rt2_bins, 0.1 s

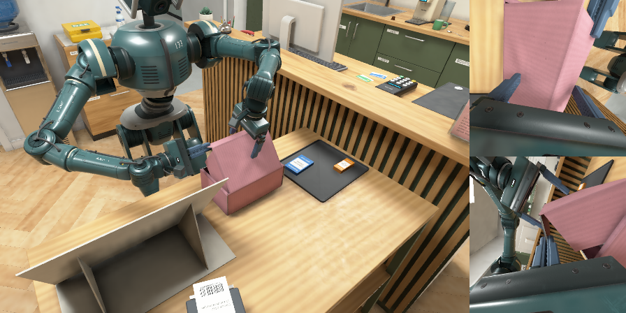R 468 -46 176, -1 100 0, 52 1 -85, 2. L 515 62 180, -26 -2 -97, -97 -2 26, 103. Base. Camera 1109 -414 728, -63 47 -62, 58 81 2

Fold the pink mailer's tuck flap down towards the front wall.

0 129 128 126 128 118 128 254 129 128 127 128 128 127 52 128 128 128
